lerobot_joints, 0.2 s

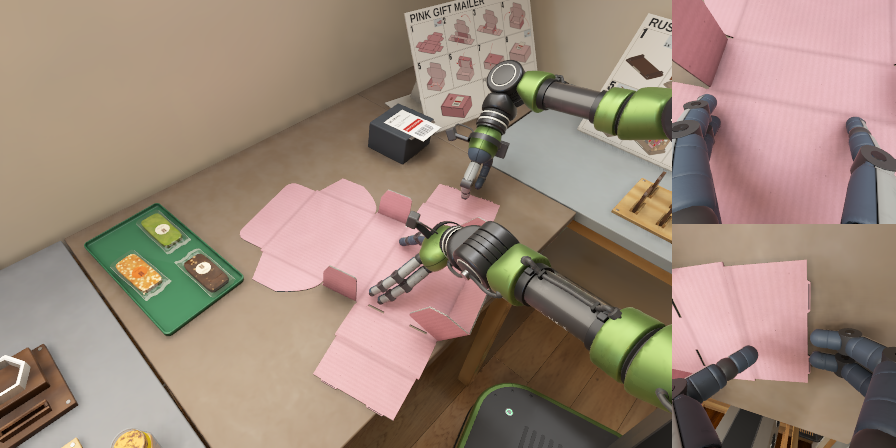R joints 20 4 75 48 -99 68, 443 -242 26, 0 21 -98, 2 -98 -21, 47, tips 0 -33 130, 12 31 131, -12 31 131. L joints -31 -8 81 26 -23 93, 490 27 20, 64 13 -76, 14 -99 -5, 126, tips 0 75 146, 12 -74 147, -12 -74 147. Torso joints 783. Base. Camera 302 547 692, 36 -59 -72, -85 -53 1
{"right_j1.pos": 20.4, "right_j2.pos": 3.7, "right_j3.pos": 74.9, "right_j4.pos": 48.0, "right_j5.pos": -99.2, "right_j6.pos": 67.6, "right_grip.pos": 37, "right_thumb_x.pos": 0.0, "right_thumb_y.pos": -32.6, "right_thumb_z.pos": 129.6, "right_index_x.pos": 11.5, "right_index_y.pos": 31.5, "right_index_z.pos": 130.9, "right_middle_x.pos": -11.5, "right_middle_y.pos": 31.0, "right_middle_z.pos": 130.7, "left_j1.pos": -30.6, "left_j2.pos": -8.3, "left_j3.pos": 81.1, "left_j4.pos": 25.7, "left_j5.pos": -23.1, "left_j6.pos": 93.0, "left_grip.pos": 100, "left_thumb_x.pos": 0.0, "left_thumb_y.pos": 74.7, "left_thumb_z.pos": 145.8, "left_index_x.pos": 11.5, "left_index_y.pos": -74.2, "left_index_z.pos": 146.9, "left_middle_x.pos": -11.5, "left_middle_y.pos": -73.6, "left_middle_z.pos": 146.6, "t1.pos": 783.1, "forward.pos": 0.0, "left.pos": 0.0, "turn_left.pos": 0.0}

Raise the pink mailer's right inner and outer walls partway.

{"right_j1.pos": 20.2, "right_j2.pos": 4.7, "right_j3.pos": 71.2, "right_j4.pos": 47.7, "right_j5.pos": -97.3, "right_j6.pos": 65.8, "right_grip.pos": 37, "right_thumb_x.pos": 0.0, "right_thumb_y.pos": -32.8, "right_thumb_z.pos": 129.2, "right_index_x.pos": 11.5, "right_index_y.pos": 31.1, "right_index_z.pos": 130.4, "right_middle_x.pos": -11.5, "right_middle_y.pos": 31.2, "right_middle_z.pos": 130.8, "left_j1.pos": -30.4, "left_j2.pos": -7.7, "left_j3.pos": 79.0, "left_j4.pos": 26.6, "left_j5.pos": -22.6, "left_j6.pos": 92.2, "left_grip.pos": 93, "left_thumb_x.pos": 0.0, "left_thumb_y.pos": 68.8, "left_thumb_z.pos": 148.7, "left_index_x.pos": 11.5, "left_index_y.pos": -74.1, "left_index_z.pos": 147.0, "left_middle_x.pos": -11.5, "left_middle_y.pos": -59.4, "left_middle_z.pos": 150.8, "t1.pos": 782.2, "forward.pos": 0.1, "left.pos": 0.0, "turn_left.pos": 0.0}
